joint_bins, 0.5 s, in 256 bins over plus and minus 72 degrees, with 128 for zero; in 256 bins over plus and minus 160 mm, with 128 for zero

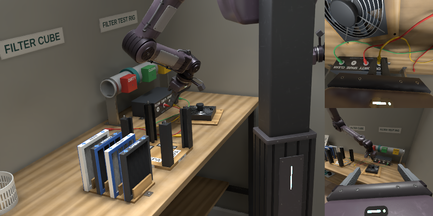R joints 12 79 -80 101 25 54 -145, 324 -210 1045, 33 94 -7, 93 -32 17, 110. L joints 7 40 -51 97 -3 -73 103, 428 252 875, 35 35 -87, -71 70 0, 10. Torso joints 930. Base. Camera -1189 544 1425, 93 -14 -33, -18 -98 -8

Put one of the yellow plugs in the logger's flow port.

128 128 128 128 128 128 128 255 132 124 129 114 126 133 133 0 128 128 128 128
